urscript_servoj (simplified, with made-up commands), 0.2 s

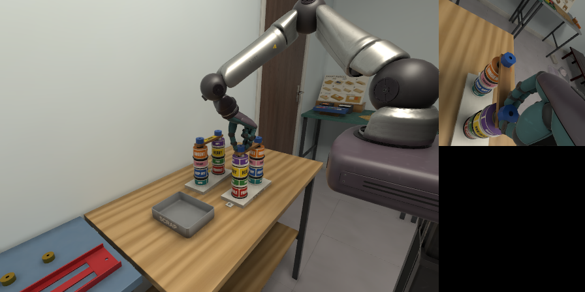R joints 29 59 59 103 111 -92 -10, 460 -13 1009, 1 0 -100, -37 -93 0, 22, tips 17 27 124, 22 63 125, 8 65 125, -10 43 56, -22 42 51. Torso joints 816. Base. Camera 60 600 1283, 59 -73 -35, -78 -63 0
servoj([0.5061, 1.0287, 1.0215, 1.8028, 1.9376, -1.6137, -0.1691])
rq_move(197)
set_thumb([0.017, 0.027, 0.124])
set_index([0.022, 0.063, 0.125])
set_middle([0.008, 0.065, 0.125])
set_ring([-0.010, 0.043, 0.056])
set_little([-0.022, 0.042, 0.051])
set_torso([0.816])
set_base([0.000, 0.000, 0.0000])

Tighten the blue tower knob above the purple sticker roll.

servoj([0.5207, 1.0877, 1.0029, 1.6244, 2.2047, -1.6752, 0.1550])
rq_move(237)
set_thumb([0.020, 0.067, 0.105])
set_index([0.020, 0.041, 0.116])
set_middle([0.005, 0.045, 0.115])
set_ring([-0.011, 0.043, 0.056])
set_little([-0.021, 0.041, 0.052])
set_base([0.000, 0.000, 0.0003])
